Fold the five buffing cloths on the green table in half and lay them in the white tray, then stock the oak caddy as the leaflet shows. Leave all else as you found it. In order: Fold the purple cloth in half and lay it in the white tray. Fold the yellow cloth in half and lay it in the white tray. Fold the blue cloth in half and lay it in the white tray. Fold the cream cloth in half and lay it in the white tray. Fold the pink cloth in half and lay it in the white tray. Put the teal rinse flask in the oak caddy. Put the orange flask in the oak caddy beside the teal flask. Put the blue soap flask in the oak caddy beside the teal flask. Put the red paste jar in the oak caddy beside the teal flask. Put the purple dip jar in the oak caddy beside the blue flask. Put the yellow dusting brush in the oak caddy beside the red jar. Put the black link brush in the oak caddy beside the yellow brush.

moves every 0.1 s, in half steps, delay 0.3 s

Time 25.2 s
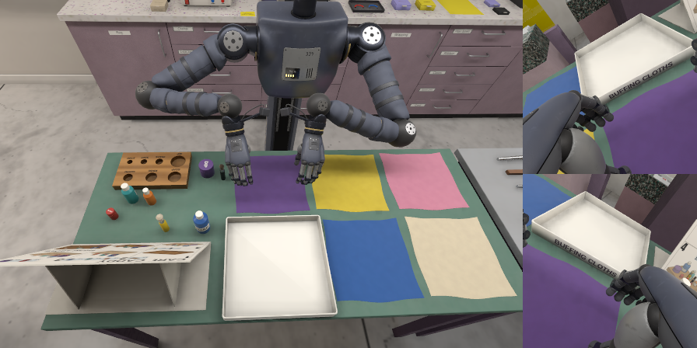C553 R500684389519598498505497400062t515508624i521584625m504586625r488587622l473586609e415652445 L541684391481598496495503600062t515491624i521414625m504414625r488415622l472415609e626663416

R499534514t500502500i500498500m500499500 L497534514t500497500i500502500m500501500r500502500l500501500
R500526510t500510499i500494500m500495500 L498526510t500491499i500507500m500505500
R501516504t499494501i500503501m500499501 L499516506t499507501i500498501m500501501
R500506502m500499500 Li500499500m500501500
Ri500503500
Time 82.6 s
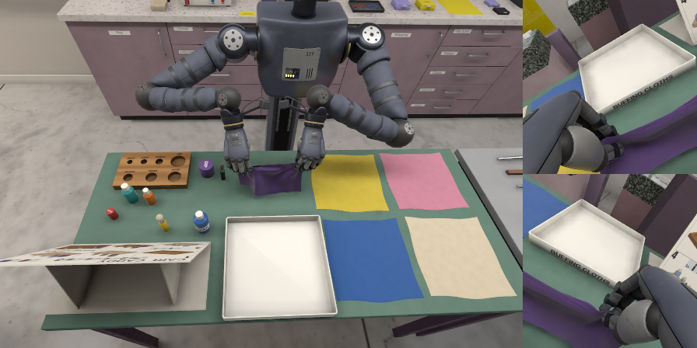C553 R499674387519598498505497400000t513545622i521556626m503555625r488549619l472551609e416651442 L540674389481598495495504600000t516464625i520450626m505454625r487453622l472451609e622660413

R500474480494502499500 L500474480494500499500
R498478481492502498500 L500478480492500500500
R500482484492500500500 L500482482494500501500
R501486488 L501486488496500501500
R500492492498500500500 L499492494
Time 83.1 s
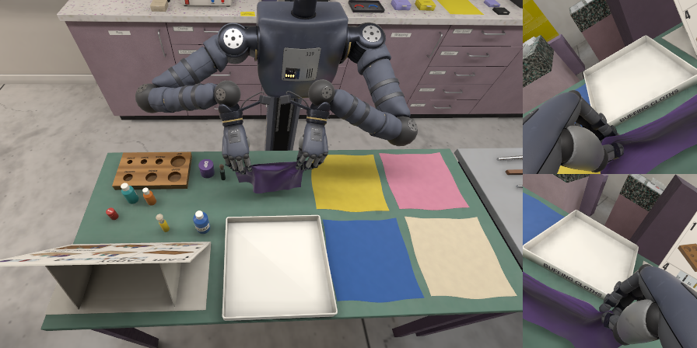C553 R499667382520598495504494400000t513545622i521556625m503555625r488549619l472551609e418649438 L539667384482598492496507600000t516464625i520450626m505454625r487453622l472451609e621654410

R499496496 L501496496498500500500
hold
hold
hold
hold
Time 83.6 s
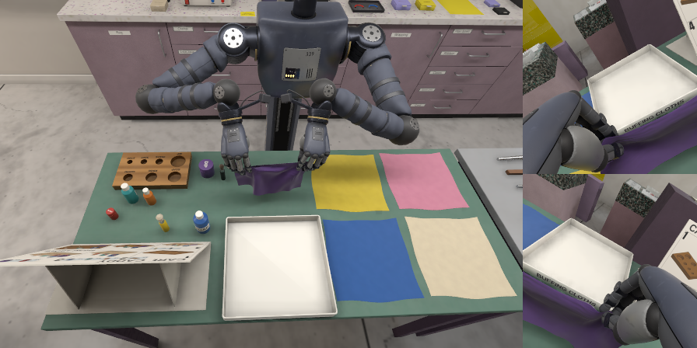C553 R499664379520598491504490401000t513545622i521556625m503555625r488549619l472551609e419649437 L539663380481598489496511599000t516464625i520450626m505454625r487453622l472451609e621653410

hold
hold
hold
hold
R501500494498500500500 L499500494
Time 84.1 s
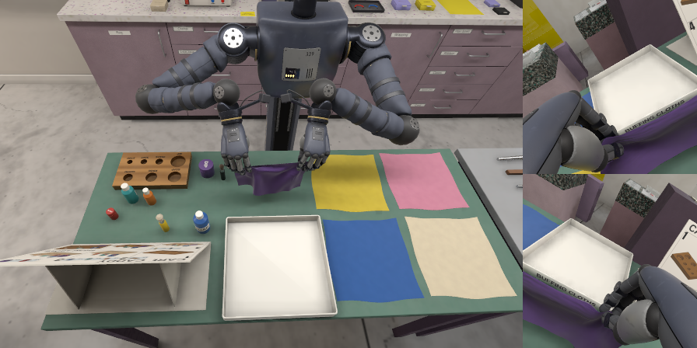C553 R499664379520598491504490401000t513545622i521556625m503555625r488549619l472551609e419649437 L539663380481598488496511599000t516464625i520450626m505454625r487453622l472451609e621653410

R501500484 L500498484498500500500
R501498467496500501500 L501496469496500499500
R500496455494500501500e509500486 L502498455494500501500
R500496445492500500500e512500484 L500498443492500500500
R502496437490500500500 L502496437490500500500
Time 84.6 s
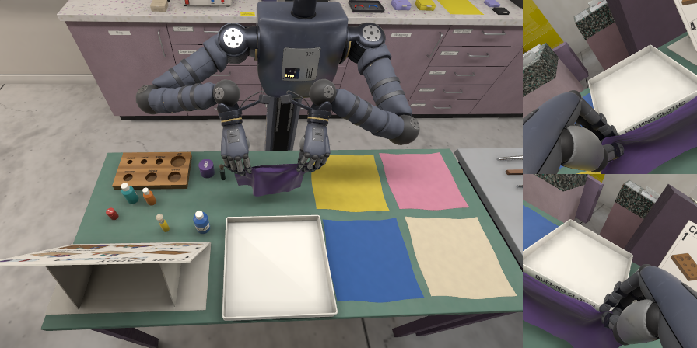C553 R499664377520597490504489401000t513545622i521556625m503555625r488549619l472551609e419649436 L539663379481598488496511599000t516464625i520450626m505454625r487453622l472451609e621652410

R502498435490500498500 L502496435490500500500t501476490i499514494m500505497
R500498434490500498500 L502498435490500500500t502473488i499516493m500506496
R500498434490500500500 L500498434492500500500t503469486i500518492m500507496e499492496
R502498435490500500500 L502498435490500500500t503466484i501520491m501508496e499486494
R502500435490500500500 L502498435490500500500t503463481i498522490m501508496
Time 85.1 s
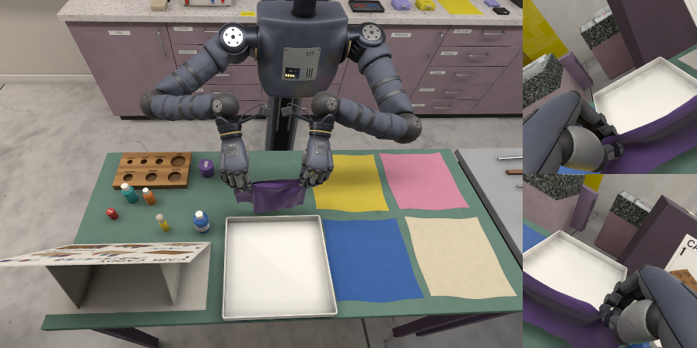C553 R499663361520597483504482402000t513545622i521555625m503555625r488549619l472551609e423651431 L540662363482597481496519598000t516463625i519450626m505454625r487453622l472451609e622650409

R502500435490502500500 L502500435489500502500t503460478i497524488m501509495
R502500435490502500500 L502500435489500502500
R502500433488500499500 L502500433490500500500
R503502431488500499500 L503500431488500499500
R501504429488500499500e526500477 L503502429488498499500e485492495
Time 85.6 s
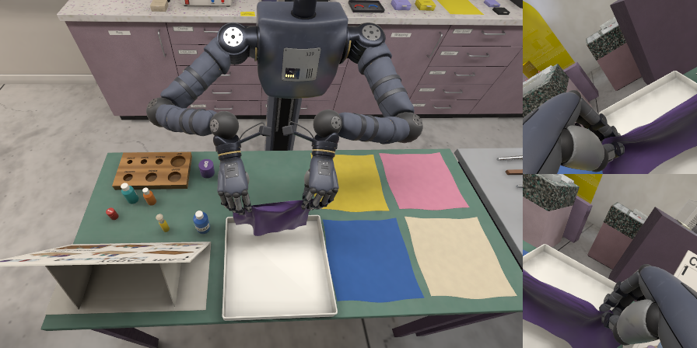C553 R500663343520595475504474404000t513545622i521555625m503554625r488549619l472551609e429653425 L540662344482595473496527596000t518463625i521450625m505455625r487453622l472451609e621648408

R503504429488500499500 L501504431487500501500e483494494
R503504431488500499500 L503504431487500501500e479496493
R502504433488502499500 L503506431488500499500e477498495
R502504433488502499500 L502504433488500499500e473492492
R503506437488500499500 L503506439490500500500
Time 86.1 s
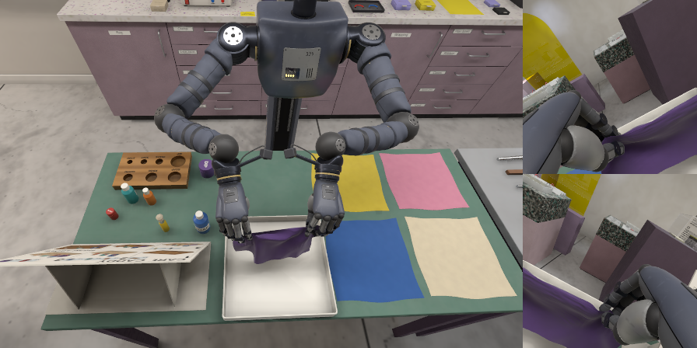C553 R501663323521592466504464407000t513545622i521555625m503554625r488549619l472551609e437654418 L541662325482591464497536593000t518463625i522450626m503457624r487453622l472451609e616646406

R502506443490500500500 L502506443490500500500
R503508449490500500500 L501508449489500502500
R502512451490500498500 L502510453489500502500
R502518453492502498500 L502518453490500500500
R502522455492502500500 L502524453492498500500
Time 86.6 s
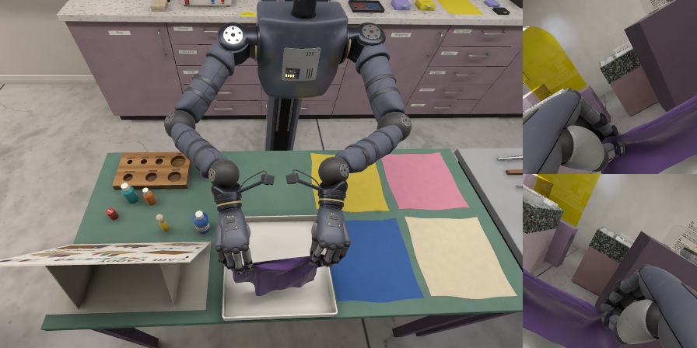C553 R501665305521588457504455411000t513545622i521555625m503554625r488549619l472551609e446655412 L541664307483588455497545589000t518463625i522450626m503457624r487453622l472451609e609645404

R501528459492500500500 L500528461494498501500
R501530467494500501500 L501530469494500501500
R500528482496500499500 L500530482
R501526494 L499528494498500500500
R501528506 L501526504t501466484i497520491m502505497
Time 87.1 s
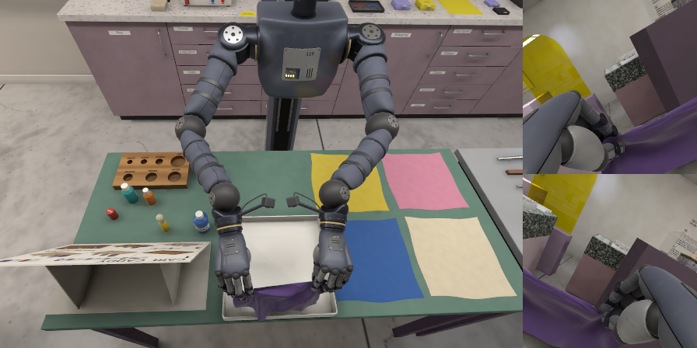C553 R502670292521584451504449414000t513545622i521555625m503554625r488549619l472551609e455655408 L542669294483584449496551586000t518463625i522450626m503457624r487453622l472451609e599645403

R499528512 L499526512t500474489i498515493m501503498
R499524514 L501526515t499479492i498512495m501501499
R499524516 L500526516
R500522518 L500522518e517514506
R500522520 L498520518
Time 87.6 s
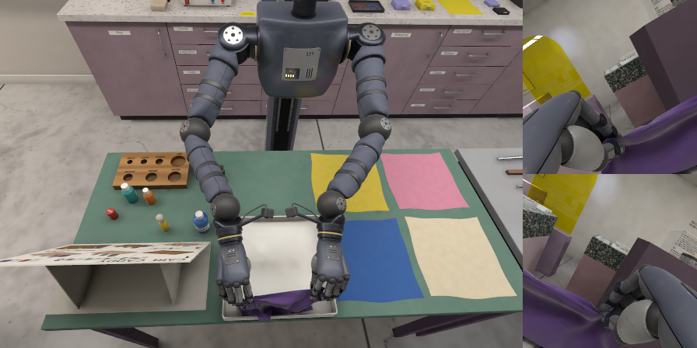C553 R502678290522583449504447415000t513545622i521555625m503554625r488549619l472551609e457658408 L542677292483583447497553585000t517463625i520450625m503457624r487453622l472451609e596648404

R500518520 L498520520
R500518520502500500500 L499520522502500500500
R499518522 L501518523
R499516524502500500500 L499516522504500501500
R499514524504500501500e483506513 L499514522
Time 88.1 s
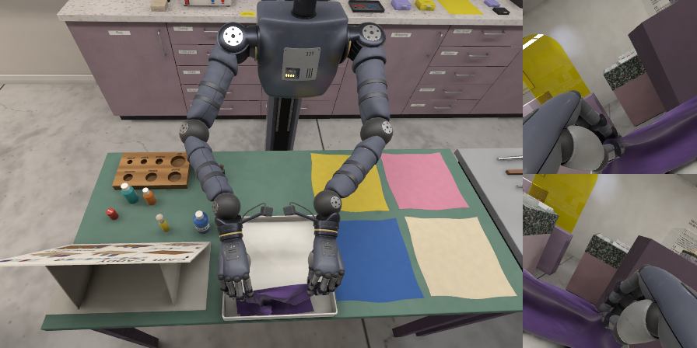C553 R502684295521583449503447415000t513545622i521555625m503554625r488549619l472551609e455664412 L542683297483583447497553585000t518463625i521450625m504456624r487453622l472451609e600653406

R500510520 L500510520502500498500
R499508514 L500506516502500498500
R500506508502500498500 L500504510
R499500504
hold
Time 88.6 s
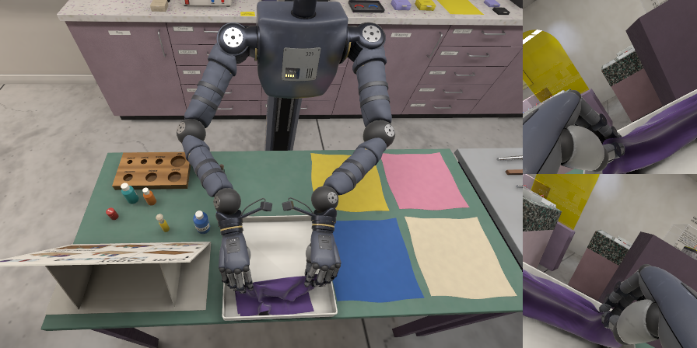C553 R502688301521585451504449414000t513545622i521555625m503554625r488549619l472551609e451667416 L541688303483584449496551586000t518463625i521450625m504456624r487453622l472451609e604657408

R500500500
hold
hold
hold
R499500504 L499500504
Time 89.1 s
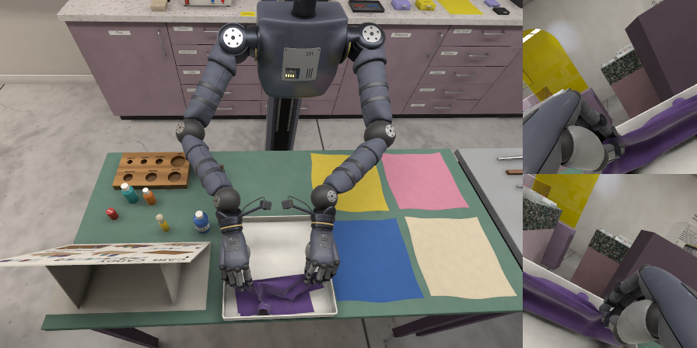C553 R501689303522585452503450413000t513545622i521555625m503554625r488549619l472551609e451667417 L541688304483585450497550586000t518463625i521450625m504456624r487453622l472451609e605658409

R500500508 L500500508
R499500514 L501500513
R500500518502500500500 L500500518502500500500
R499502522 L499502524
R498502526502500500500 L500504527502500500500e520504504
R498504528502500500500 L500504527504500501500
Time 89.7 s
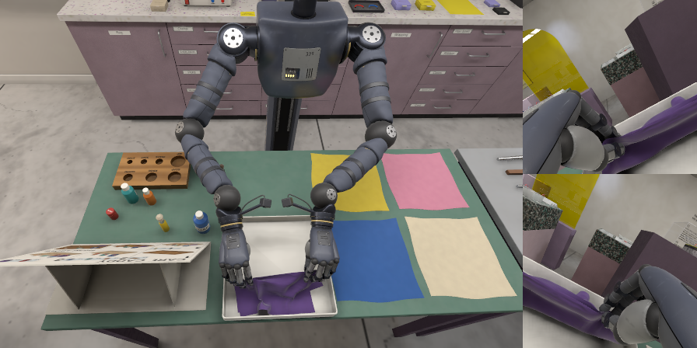C553 R501689305522585452503450413000t513545622i521555625m503554625r488549619l472551609e450668418 L541688306483585450497550586000t518463625i521450625m504456624r487453622l472451609e606659409

R500506527502500500500 L498504526
R501506525504500501500 L498506526502500500500
R498506526 L499506524504500501500
R498506526504500501500 L499506524
R499508524504500499500 L501510525504500499500
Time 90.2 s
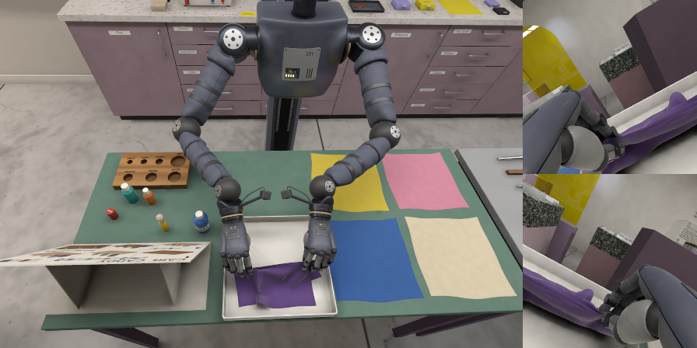C553 R501690312521586454503452412000t513545622i521555625m503554625r488549619l472551609e446670422 L541690314483586452496548588000t518463625i521450625m504456624r487453622l472451609e610660411

R499510524504500499500 L499512524504500499500
R499510522504498501500 L499510524504500499500
R500510520504498501500 L499510522504500501500
R500510518504500501500 L500510518504500501500
R499508514 L499508512504500501500
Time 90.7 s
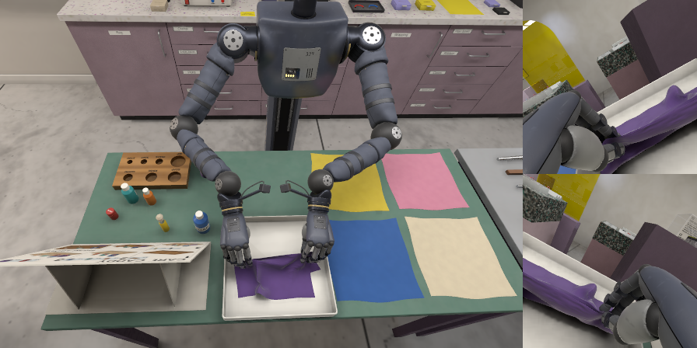C553 R501693319521588457503455411000t513545622i521555625m503554625r488549619l472551609e443671426 L541692320483588455496545589000t518463625i521450625m504456624r487453622l472451609e613663413

R500504508502500500500 L499504506
L500502502
R500500500
hold
hold
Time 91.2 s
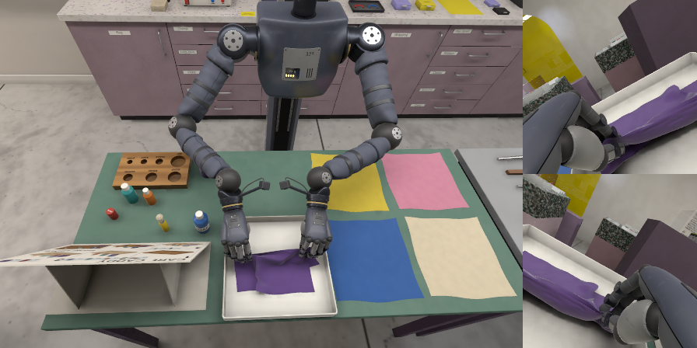C553 R501695323521589459504458409000t513545622i521555625m503554625r488549619l472551609e441672428 L541694324482589457496543590000t518463625i521450625m504456624r487453622l472451609e615665414

R500494502 L502492502
R501486504502500498500 L501484504502500498500
R500472508506500499500 L500472508506500499500e508480490
R499460512508500502500e484474488 L499460514508502502500e511476488
R500452518508500502500 L498454518508500500500e510476490
R499450522508500500500 L499450522510500500500
R498452526510500500500 L498452526510500500500
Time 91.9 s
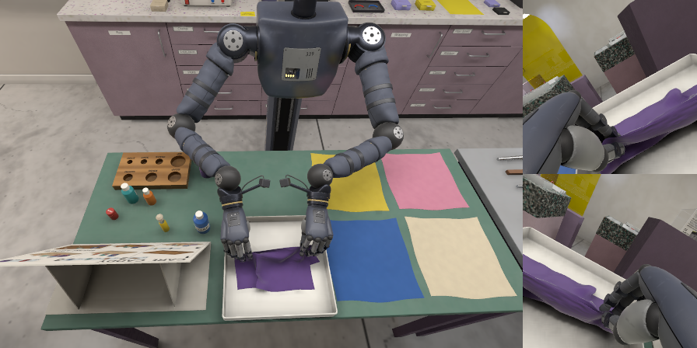C553 R501692324521590462504460408000t513545622i521555625m503554625r488549619l472551609e440671428 L541691325483590459496541591000t518463625i521450625m504456624r487453622l472451609e616663413

R498456528510500500500 L500456529510500500500
R499462533510500500500 L499460533510500500500
R500464537512500501500 L498464536510500500500
R499466541512500501500 L497468540510500500500
R498466545510500500500 L498468547512500501500
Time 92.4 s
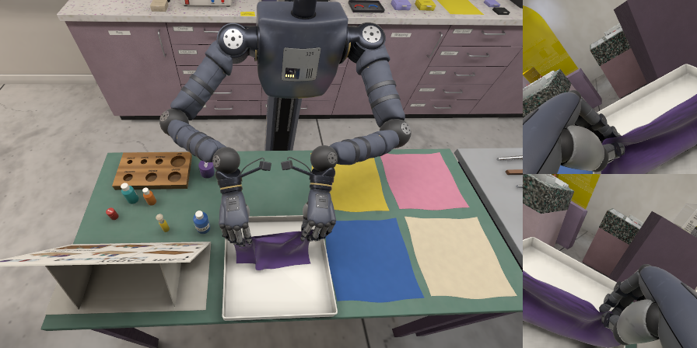C553 R500679330520593469504468405000t513545622i521555625m503554625r488549619l472551609e436664426 L540678332482593467496533594000t518463625i521450625m504456624r487453622l472451609e618657411

R498470549510500500500 L499470551512500501500t500477491i499513495e509484496
R497476553510498500500 L499476551510500500500
R499484553510498500500 L499486551510500500500t500473488i498515493m501504497
R499492553510500500500 L497490553510500500500t500469486i497517492m501505497
R498498557510500500500 L496498556508500500500t500471487
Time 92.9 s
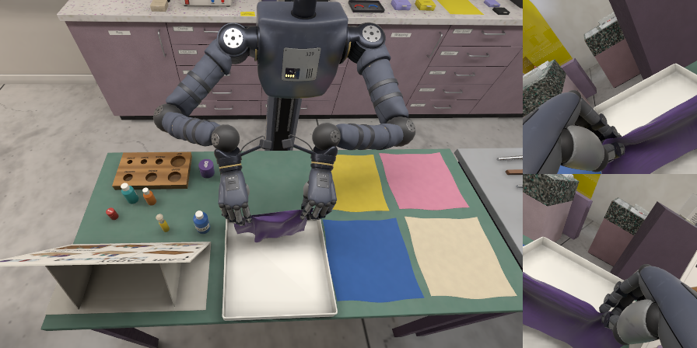C553 R500670342520596478503477403000t513545622i521555625m503554625r488549619l472551609e432659426 L540669344481595476496523597000t518463625i521450625m504456624r487453622l472451609e620654410

R497502561510500502500e475490521 L497502561508500500500t499475489i496515493m500504498
R498504563508500502500e474488523 L498506565508500500500t499480492i498513495m500503499
R498508563508500500500 L498508565508502500500t499476490i498516493m500504498
R497510559508500500500 L497510559508502500500t500473487i497518492m500505497e501508504
R497512551508500500500 L498512549508500500500t500474489i499517493e500506502
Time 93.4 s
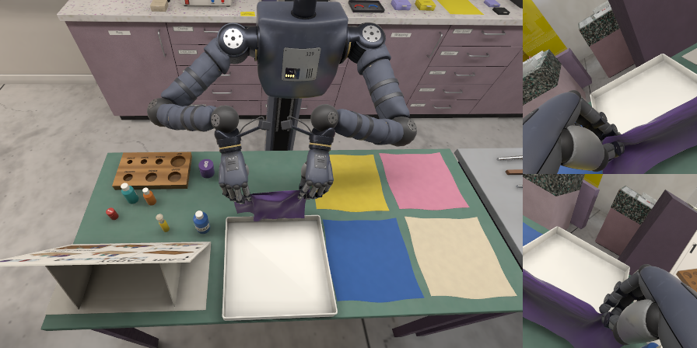C553 R499668358520597487504486401000t513545622i521555626m503555625r488549619l472551609e426657431 L539668360481597484496515599000t518462625i522449626m505456624r487453622l472451609e621655410

R499514534508500500500 L499514533508500500500t500478491i503516494m500503498
R500516520506500501500 L500518520508500500500t498481492i500514494m500502499
R502524511506498501500 L499524512506500499500
R501530506506498499500 L498530508506500499500
R500526502 L500528502
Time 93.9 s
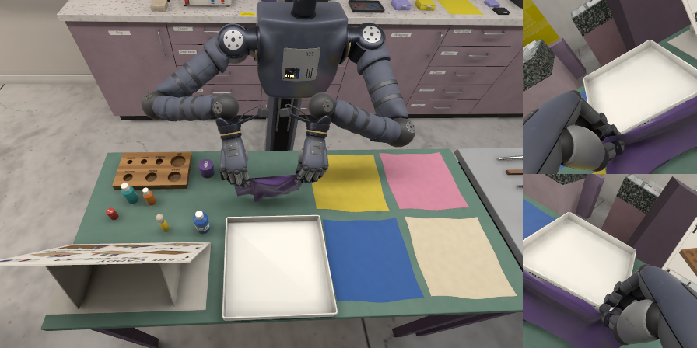C553 R498671373520598493504492400000t513545622i521556626m503555625r488549619l472551609e421655437 L539671374481598491496508600000t521462625i523449626m504458623r487453622l472451609e621658412

R500522500502500500500 L500522498
R499518494 L502518492t499482493
R501516486 L501516486
R503514478 L503514478
R502514474 L502512474
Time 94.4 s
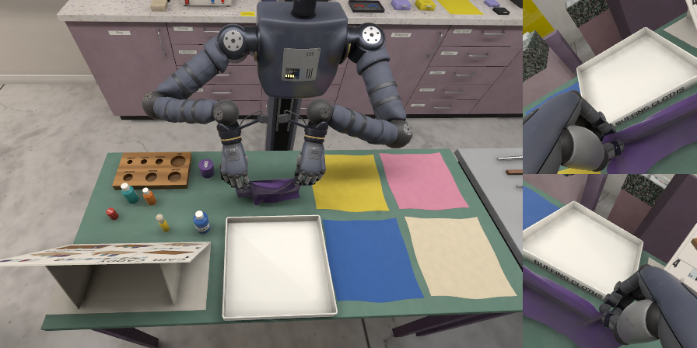C553 R498678374520598497504496400000t513545622i521556626m503555625r488549619l472551609e421657439 L538677376481598495496504600000t518460624i519447626m504457623r487453622l472451609e621661414

R501510469 L502510470
R501510467 L501510467
R501508466 L501508466
R501508467 L501508466
R502508470 L501508469
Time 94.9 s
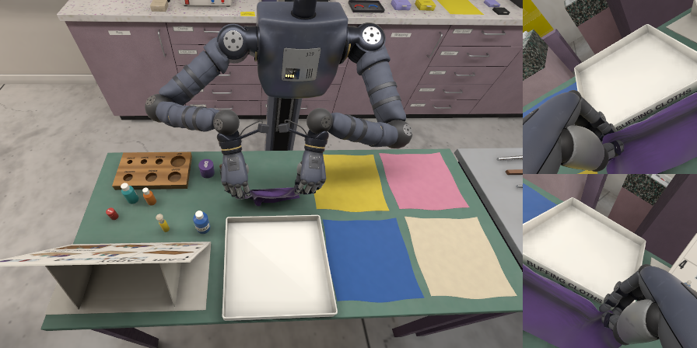C553 R499682368519598498504497400000t513545622i521556626m503555625r488549619l472551609e423659437 L539681370481598495496504600000t518460624i519447626m504457623r487453622l472451609e622662414

R502508472 L502506472e501492496
R502506474 L502504474500500502500
R500506473 L502506474
R500506471 L502508474
R502506472 L500506473
